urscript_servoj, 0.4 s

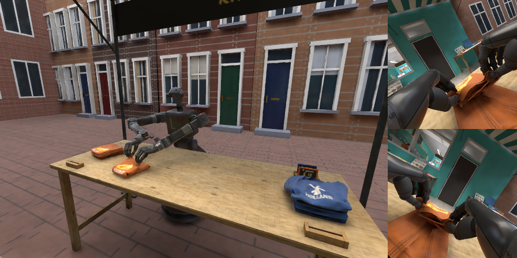R joints 96 19 -98 90 14 -56 98, 679 28 81, 52 23 -82, 84 5 55, 0, tips 16 42 123, 21 56 125, 4 55 125, -12 51 122, -28 52 109. L joints 117 36 -131 89 -9 -22 134, 705 140 77, 48 -32 -82, -81 19 -55, 2, tips 16 -39 124, 21 -56 125, 4 -57 125, -12 -59 121, -28 -54 109. Torso joints 182. Base. Camera 1430 1049 545, -82 -53 -22, -54 84 0
servoj([1.6726, 0.3392, -1.7045, 1.5629, 0.2369, -0.9830, 1.7182]) # right
rq_move(255) # right
set_thumb([0.016, 0.042, 0.123]) # right
set_index([0.021, 0.056, 0.125]) # right
set_middle([0.004, 0.055, 0.125]) # right
set_ring([-0.012, 0.051, 0.122]) # right
set_little([-0.028, 0.052, 0.109]) # right
servoj([2.0358, 0.6332, -2.2868, 1.5551, -0.1656, -0.3773, 2.3444]) # left
rq_move(249) # left
set_thumb([0.016, -0.039, 0.124]) # left
set_index([0.021, -0.056, 0.125]) # left
set_middle([0.004, -0.057, 0.125]) # left
set_ring([-0.012, -0.059, 0.121]) # left
set_little([-0.028, -0.054, 0.109]) # left
set_torso([0.182])
set_base([0.000, 0.000, 0.0000])

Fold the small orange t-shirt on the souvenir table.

servoj([1.6720, 0.3400, -1.7051, 1.5621, 0.2364, -0.9816, 1.7166]) # right
set_thumb([0.016, 0.048, 0.121]) # right
set_index([0.020, 0.050, 0.123]) # right
set_middle([0.004, 0.054, 0.124]) # right
set_ring([-0.012, 0.050, 0.122]) # right
servoj([2.0359, 0.6353, -2.2846, 1.5614, -0.1632, -0.3825, 2.3395]) # left
rq_move(255) # left
set_thumb([0.016, -0.047, 0.121]) # left
set_index([0.021, -0.051, 0.123]) # left
set_middle([0.004, -0.054, 0.123]) # left
set_base([0.000, 0.000, -0.0003])
